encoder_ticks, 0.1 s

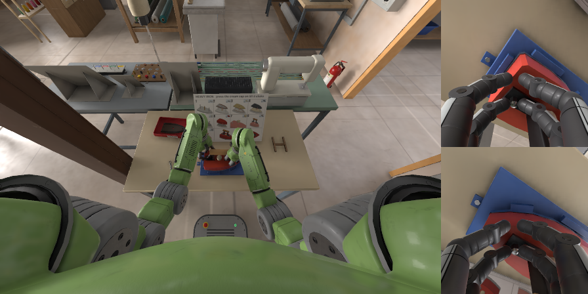R joints -18 -17 40 84 137 127 29, 440 -72 89, 9 7 -99, -57 82 1, 7, tips 18 -12 146, 18 11 146, -18 12 146, -18 -12 146. L joints -13 -3 39 67 133 138 -93, 472 83 89, -10 -7 -99, 57 -82 0, 6, tips 18 12 146, 18 -10 146, -18 -13 146, -18 13 146. Torso joints 847. Base. Head 0 60. Camera 99 0 827, 50 0 -87, 0 -100 0
1846,1860,2503,3003,3611,3488,2374,7,18,-12,146,18,11,146,-18,12,146,-18,-12,146,1897,2018,2495,2810,3557,3621,987,6,18,12,146,18,-10,146,-18,-13,146,-18,13,146,847,0,0,2048,2048,2732

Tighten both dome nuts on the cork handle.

1861,1860,2522,2979,3624,3493,2217,17,18,-16,146,18,17,147,-18,16,146,-18,-17,146,1906,2007,2477,2853,3564,3625,1126,15,18,15,147,18,-16,147,-18,-17,147,-18,17,147,847,0,0,2048,2049,2731
